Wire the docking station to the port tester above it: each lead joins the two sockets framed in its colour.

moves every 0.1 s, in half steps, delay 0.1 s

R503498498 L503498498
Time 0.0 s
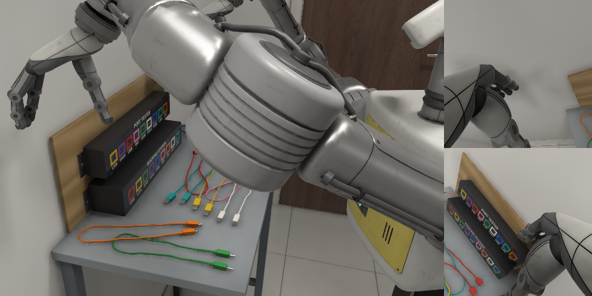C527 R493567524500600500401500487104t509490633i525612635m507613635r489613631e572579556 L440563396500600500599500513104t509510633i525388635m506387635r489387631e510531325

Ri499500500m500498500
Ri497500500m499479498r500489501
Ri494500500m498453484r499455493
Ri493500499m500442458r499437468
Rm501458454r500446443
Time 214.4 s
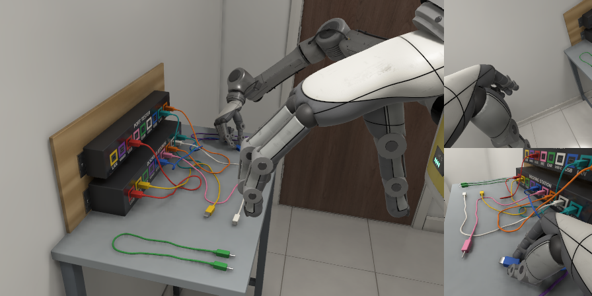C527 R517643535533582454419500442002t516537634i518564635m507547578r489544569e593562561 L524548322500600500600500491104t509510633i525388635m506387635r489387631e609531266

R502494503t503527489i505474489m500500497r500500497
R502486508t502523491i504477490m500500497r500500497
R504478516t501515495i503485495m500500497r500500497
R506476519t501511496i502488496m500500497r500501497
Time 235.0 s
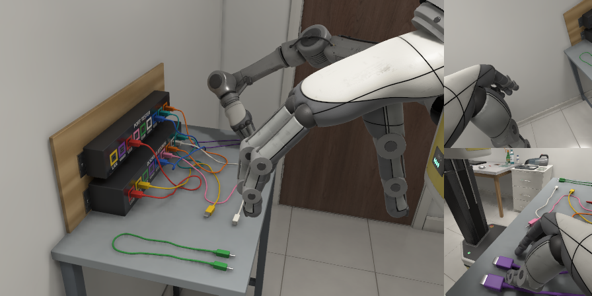C527 R535643542557582498496500400016t515528634i516574636m507547580r489544571e578566552 L524548322500600500600500491104t509510633i525388635m506387635r489387631e609531266

R518500499
R513502499
hold
hold
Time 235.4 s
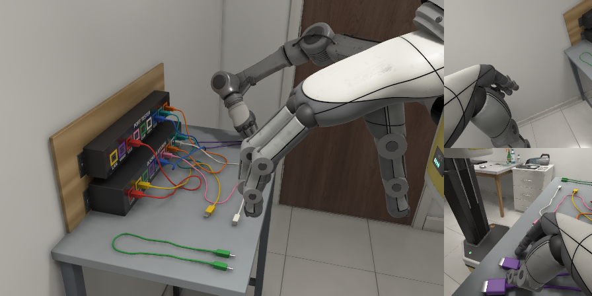C527 R538643542557582498496501400015t515529634i516574636m507547580r489544571e580565554 L524548322500600500600500491104t509510633i525388635m506387635r489387631e609531266

Ri500497500
Rt500503501i500494500
Ri500494500
Rt501504500i501494499
Rt501506500i501494500
R503502498t501506500i501495500
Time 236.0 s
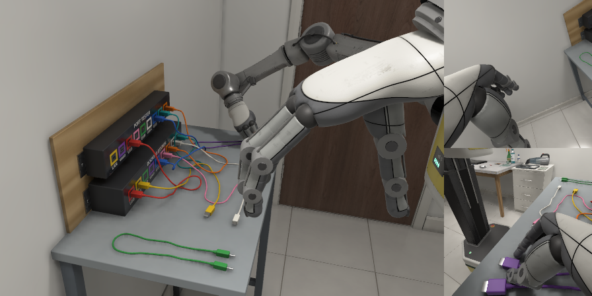C527 R538643542557582498496501400010t515530635i517568636m507547580r489544571e580565554 L524548322500600500600500491104t509510633i525388635m506387635r489387631e609531266

Rt501506500i500496500
R503502498t501507498i501494498
Rt502518494i503484494m500500497r500500497
Rt503527489i505475488
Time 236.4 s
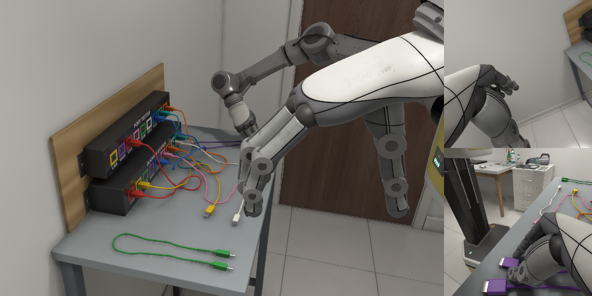C527 R538643542557582498496501400007t516533635i517564636m507547580r489544571e580565554 L524548322500600500600500491104t509510633i525388635m506387635r489387631e609531266

Rt503529489i504474488m500500496r500500497
R502496499t503529489i505473488m500500497r500500497
R497488499t503529488m500500497r500500497
R491476501t503526490i504477490m500500497r500500497
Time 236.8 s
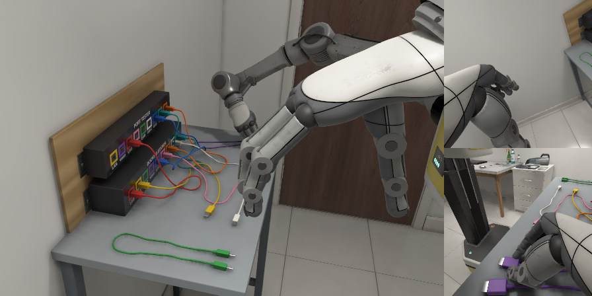C527 R538643542557582498496501400005t516534634i518563635m507547576r489544567e580565554 L524548322500600500600500491104t509510633i525388635m506387635r489387631e609531266

R486466499t501517495i501484494m500500497r500501497
R486466499t501513497i502487496m500500497r500501497
R488474500t501513496m500500497r500501497
R496486500t501514496m500500497
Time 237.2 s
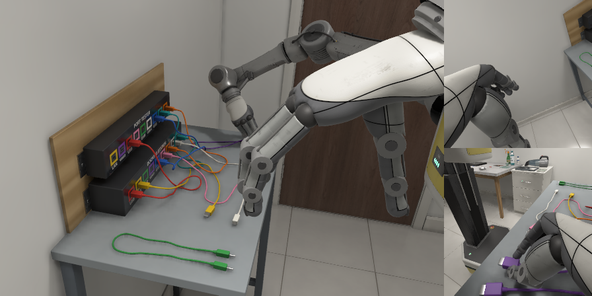C527 R535638542557582498496501400005t516534634i517564635m507547572r489545563e579563553 L524548322500600500600500491104t509510633i525388635m506387635r489387631e609531266

Rt501514496m500500497r500501498
R502498499t501514496m500501498
Rt501514496m500501498r500502499
Rt501514496m500501499
R502494496500496500500t501514496
